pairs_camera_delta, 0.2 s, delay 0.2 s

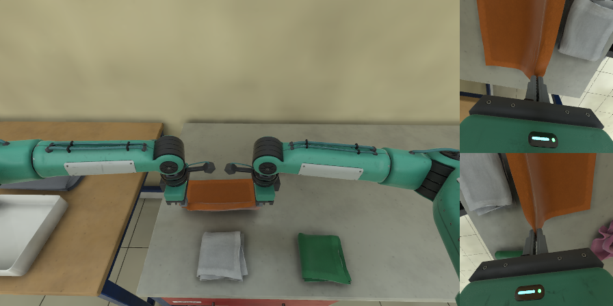R 92 150 636, 1 69 72, -1 -72 69, 4. L -142 150 632, 0 70 72, 1 72 -70, 3. Base. Head 0 46. Camera 1483, 0 -69 -72

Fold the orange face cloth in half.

R: position x=+0 y=+18 z=-4 rotation rx=-0.1 ry=+0.1 rz=+0.1 grip=-2 | L: position x=+0 y=+19 z=-4 rotation rx=-0.1 ry=-0.1 rz=+0.0 grip=-2 | base forward=+0 left=+0 turn_left=+0.0
